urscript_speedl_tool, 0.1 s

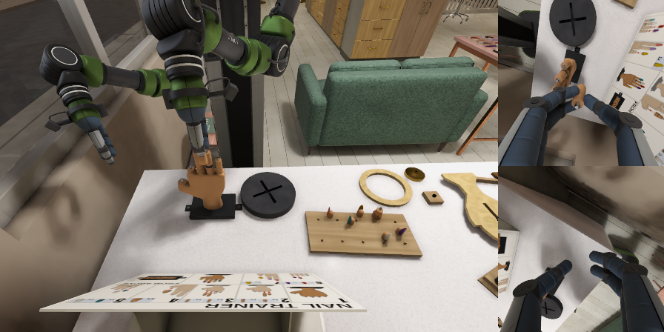R -393 411 483, 12 98 -17, -55 21 81, 25, tips 0 -22 146, 12 21 147, -12 21 147. L -111 309 382, -2 100 5, 21 5 -98, 4, tips 0 11 143, 12 -11 146, -12 -10 146. Camera 584, -2 69 72, 100 3 0

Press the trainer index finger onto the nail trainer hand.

speedl(in_tool([0.000, 0.000, 0.000, 0.00, 0.00, 0.00]), a=5) # right
rq_move(203) # right
set_thumb([0.000, 0.000, 0.000]) # right
set_index([0.000, 0.000, 0.000]) # right
set_middle([0.000, 0.000, 0.000]) # right
speedl(in_tool([-0.095, -0.131, -0.011, 0.12, 0.05, 0.27]), a=5) # left
rq_move(255) # left
set_thumb([0.000, 0.000, 0.000]) # left
set_index([0.000, 0.000, 0.000]) # left
set_middle([0.000, 0.000, 0.000]) # left
